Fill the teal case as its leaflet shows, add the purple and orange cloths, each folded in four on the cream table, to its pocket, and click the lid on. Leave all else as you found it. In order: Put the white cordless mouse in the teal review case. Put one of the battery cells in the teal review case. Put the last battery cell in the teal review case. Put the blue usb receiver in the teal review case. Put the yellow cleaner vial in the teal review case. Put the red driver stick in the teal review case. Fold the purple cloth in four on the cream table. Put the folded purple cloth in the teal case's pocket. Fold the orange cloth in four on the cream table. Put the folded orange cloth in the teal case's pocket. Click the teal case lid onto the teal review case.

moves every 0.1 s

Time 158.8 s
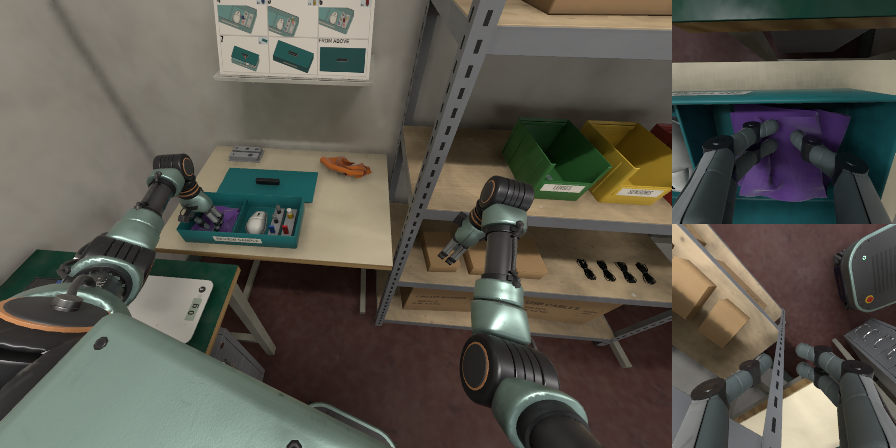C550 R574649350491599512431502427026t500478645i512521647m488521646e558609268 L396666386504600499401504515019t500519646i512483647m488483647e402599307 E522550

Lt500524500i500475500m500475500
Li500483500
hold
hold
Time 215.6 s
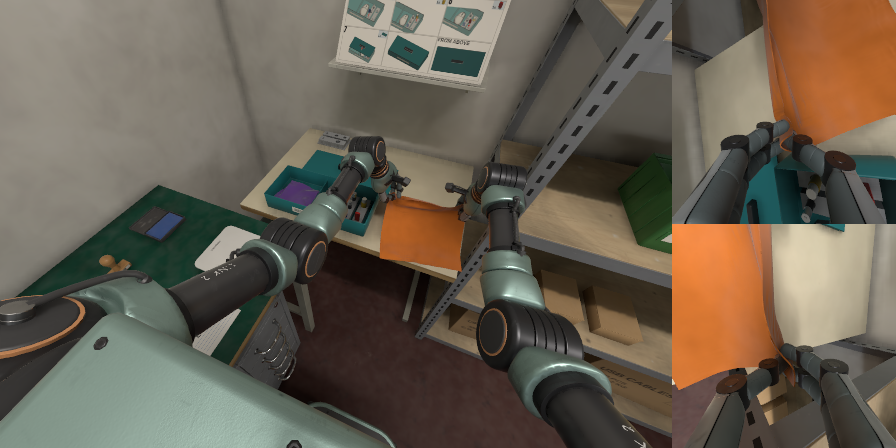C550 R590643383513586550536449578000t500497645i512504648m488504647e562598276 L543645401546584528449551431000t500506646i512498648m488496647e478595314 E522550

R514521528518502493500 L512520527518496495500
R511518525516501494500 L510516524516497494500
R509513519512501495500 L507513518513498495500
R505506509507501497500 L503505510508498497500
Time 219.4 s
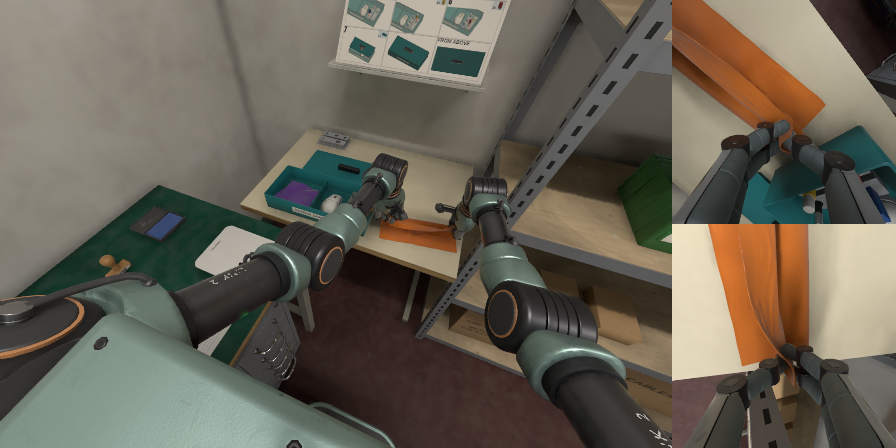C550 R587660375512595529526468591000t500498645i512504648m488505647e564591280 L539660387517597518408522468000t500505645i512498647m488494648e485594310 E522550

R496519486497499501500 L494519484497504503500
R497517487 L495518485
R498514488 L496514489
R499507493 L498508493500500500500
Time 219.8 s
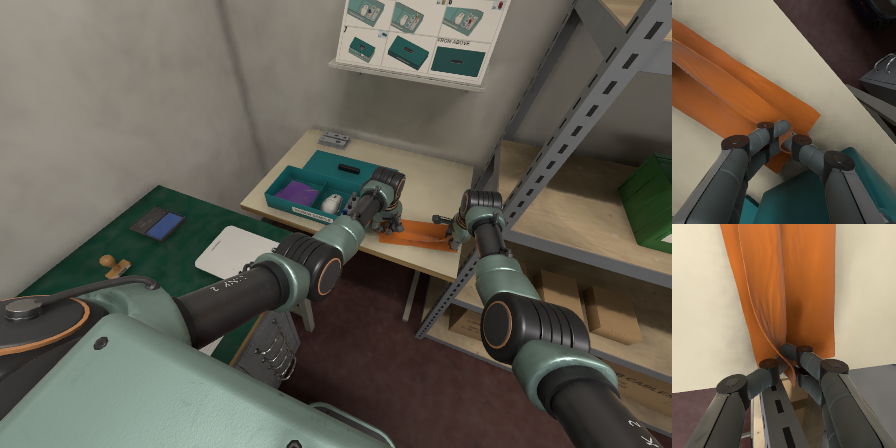C550 R586667371511595528526470592000t500498645i512504648m488505647e563595278 L537667383515597516407520470000t500505645i512498647m488494648e484598307 E522550

R499502496
hold
hold
R500499498
R500497498 L498497498
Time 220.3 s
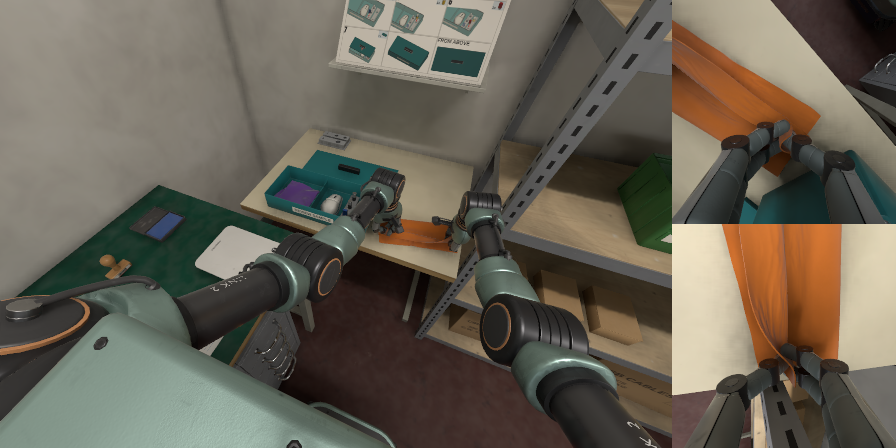C550 R586667371512595528525470592000t500498645i512504648m488505647e563596278 L537667382515597516407520470000t500505645i512498647m488494648e484598307 E522550

R500488500 L498489500500498496500
R501478501 L498478502500496493500
R501470504500499499500 L497470505500495493500
R502466506501498498500 L498466508500494494500
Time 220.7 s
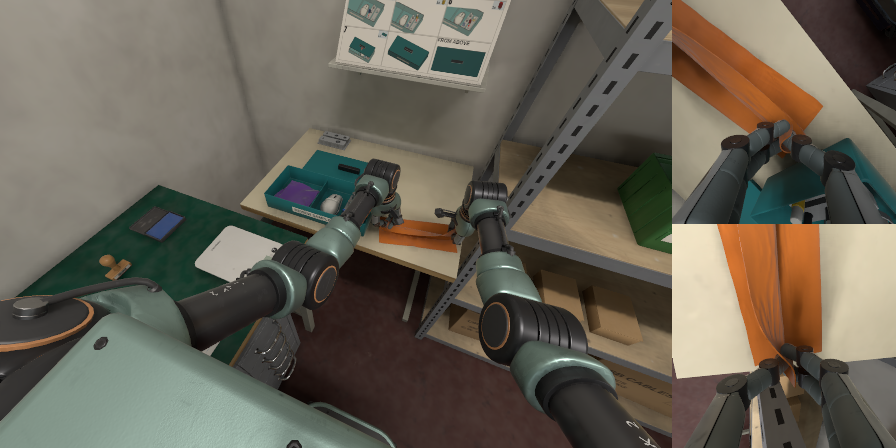C550 R587658372512595528524470592000t500498645i512504648m488505647e563595278 L537658384523596517411527465000t500505645i512498647m488494648e482601305 E522550

R503467513504498497500 L500468513500492495500
R504471518508499496500 L502471518502490496500
R504475521511499494500 L502475521505488494500
R504479522513498493500 L502479521507488492500
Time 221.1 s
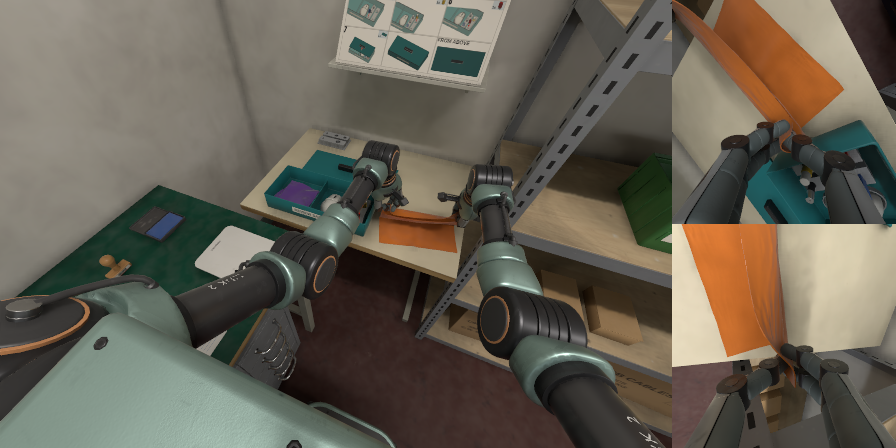C550 R588647381517590539520458588000t500498645i512504648m488505647e562593279 L538647392527593524419536454000t500505646i512498647m488494648e482598308 E522550

R504484522513498493500 L502483522508488492500
R504488524513498493500 L502487524508488492500
R505494523512499493500 L502494524506489492500
R505499522513499493500 L502499524505491493500
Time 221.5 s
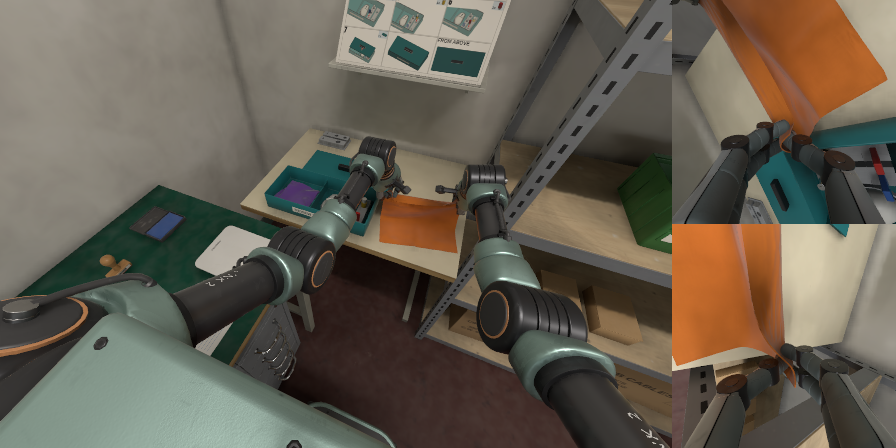C550 R590643390523582553514444581000t500498645i512504648m488505647e561591281 L540643401533587536430548446000t500505646i512498647m488494648e481597310 E522550

R504503517512499494500 L502502519504494495500
R503505512511499495500 L501503514504497497500
R503505509510500495500 L500504510504498498500
R502505506509500496500 L499504508504499498500
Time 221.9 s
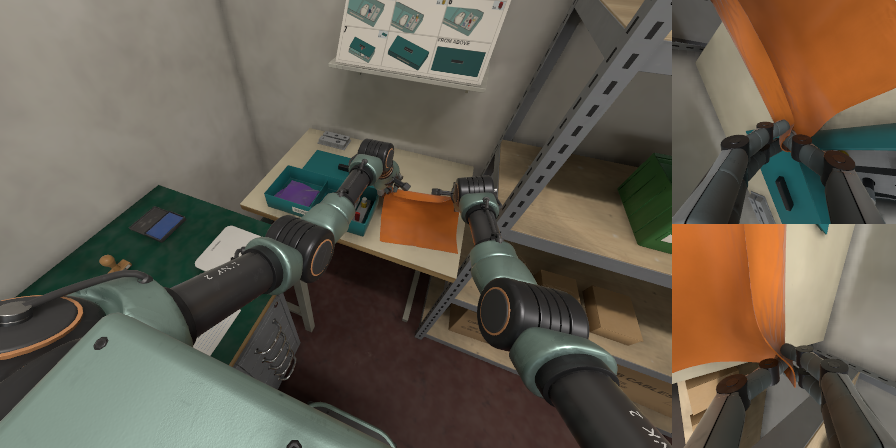C550 R591645398529570565508430571000t500498645i512504648m488505647e561590281 L541645408535583543437555445000t500505646i512498647m488494648e481593313 E522550

R501502503 L499503504503499499500
R501501499502500499500
hold
hold
hold
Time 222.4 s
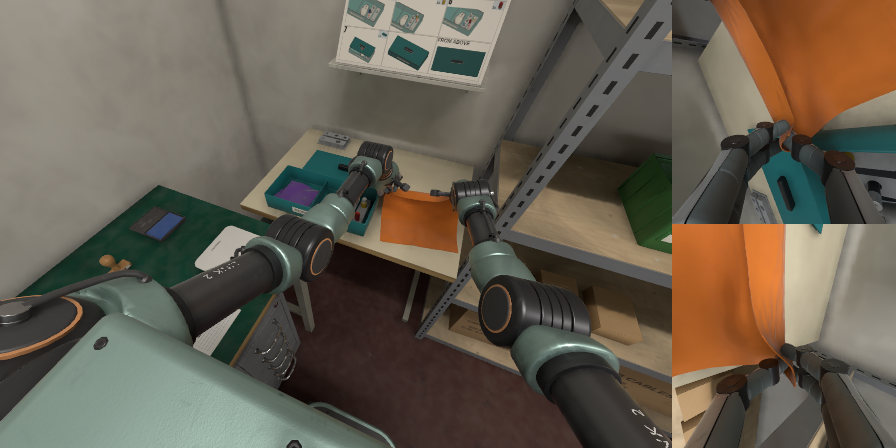C550 R591646399530567568507428569000t500498645i512504648m488505647e561589282 L541646409536582545437556446000t500505646i512498647m488494648e480593313 E522550

hold
hold
R500500490496500502500 L498501494500501504500
R500502483491500504500 L498503489500503507500
R500505478487500505500 L498505484500505509500
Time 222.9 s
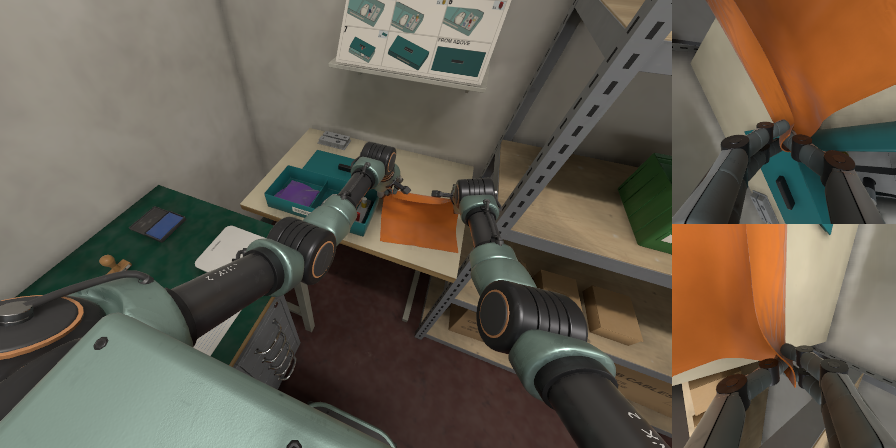C550 R591647395527573562510434574000t500498645i512504648m488505647e561591281 L541647407532584543433553448000t500505646i512498647m488494648e481594312 E522550

R499507476486500506500 L498508482499505510500
R499512474486500506500 L498514479497506510500
R499518473486500506500 L497518477495507510500
R498521474486500506500 L496521475492508509500
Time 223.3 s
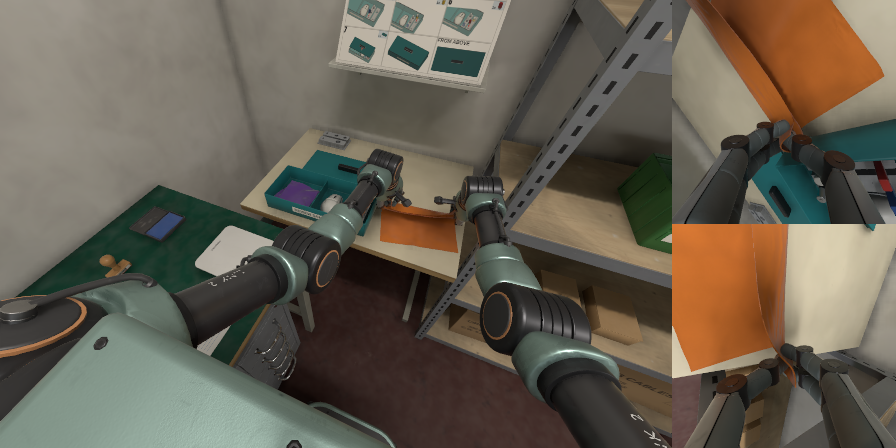C550 R590652387521585549514448584000t500498645i512504648m488505647e562592280 L541652400525589538423542452000t500505646i512498647m488494648e483596310 E522550

R498520475488500505500 L496521476490508508500
R498519475490500504500 L496520478490507508500
R498519475491500503500 L496519478491507507500
R499517477493500503500 L496516479493505505500
